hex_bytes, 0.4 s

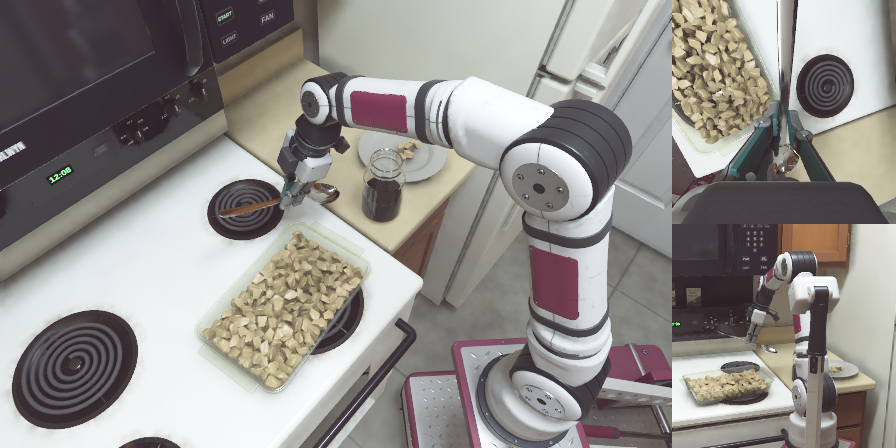R -89 684 553, -32 95 1, -50 -17 85, 9. Camera 1780, 0 81 58, 100 0 0

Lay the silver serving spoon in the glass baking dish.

9E647999C8E95E4538FF0
